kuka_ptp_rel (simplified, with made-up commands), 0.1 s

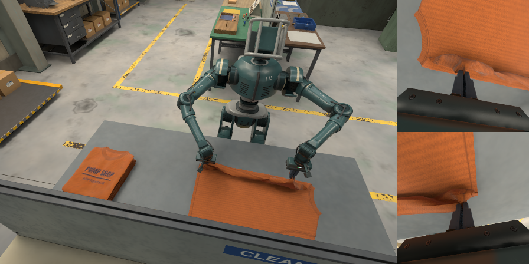R joints 83 32 -112 70 -72 82 -145, 458 -222 870, -40 1 -92, -1 -100 0, 4. L joints 88 44 -102 85 -89 77 -139, 514 247 943, -1 -1 -100, -2 -100 1, 3. Torso joints 460. Base. Camera 1263 -160 1906, -71 -10 -70, -17 98 3

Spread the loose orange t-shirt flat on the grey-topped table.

R: PTP_REL {A1 -0.36, A2 -0.60, A3 0.12, A4 -1.47, A5 0.35, A6 0.54, A7 -0.93}
R: GRIP(0.0)
L: PTP_REL {A1 -0.38, A2 -0.56, A3 0.03, A4 -1.12, A5 -0.16, A6 -0.50, A7 -0.51}
L: GRIP(0.0)
